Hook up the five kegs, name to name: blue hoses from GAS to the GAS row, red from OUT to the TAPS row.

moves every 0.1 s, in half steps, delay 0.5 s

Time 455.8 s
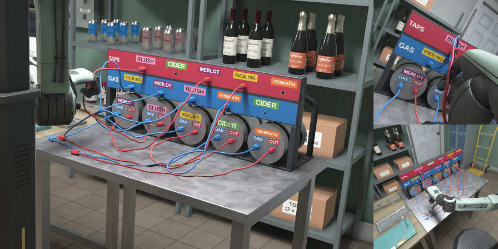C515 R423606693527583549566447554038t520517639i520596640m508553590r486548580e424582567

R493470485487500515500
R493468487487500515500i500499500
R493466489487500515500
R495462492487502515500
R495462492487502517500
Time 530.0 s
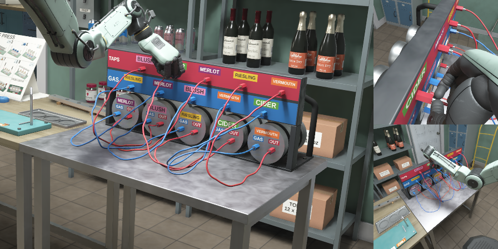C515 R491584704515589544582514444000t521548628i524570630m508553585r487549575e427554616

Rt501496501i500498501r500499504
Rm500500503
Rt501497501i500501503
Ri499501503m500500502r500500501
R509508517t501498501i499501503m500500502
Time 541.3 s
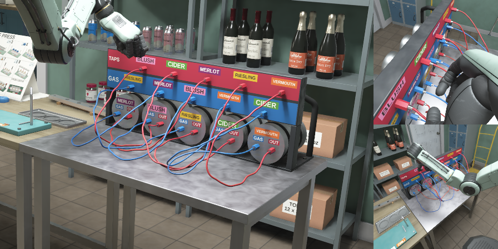C515 R458569711514588545584514448013t522534629i523579631m508552589r487549580e412553621

R455490458498468494500
R455492458498468494500
R455492456498470494500
R457492456498470496500
R459492461500472496500
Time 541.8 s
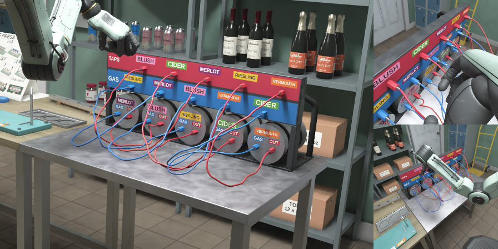C515 R447567700507589546595508470030t522522630i522590632m508552589r487549580e407564609

R468494471500478496500
R480496478500484498500
R491498489
R496500498500498500500
hold
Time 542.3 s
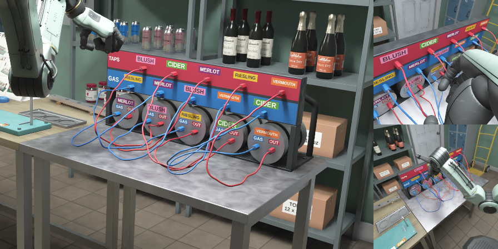C515 R434564688498589546600502500030t521522630i521591632m508552589r487549580e404572595

hold
hold
hold
hold
hold
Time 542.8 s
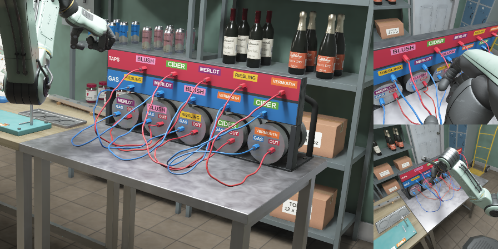C515 R429563683494589546599500512030t521522630i521591632m508552589r487549580e403575588

hold
hold
hold
hold
hold
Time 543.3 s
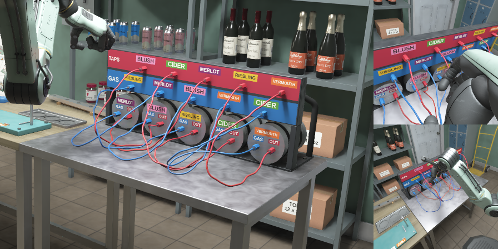C515 R428563683494589546599500512030t521522630i521591632m508552589r487549580e403575588

hold
hold
hold
hold
hold
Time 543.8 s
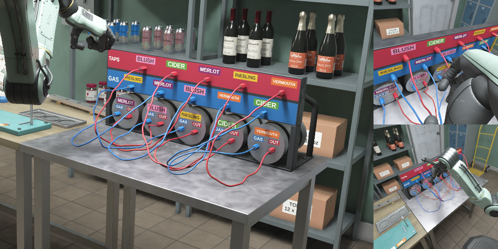C515 R428563683494589546599500512030t521522630i521591632m508552589r487549580e403575589

done
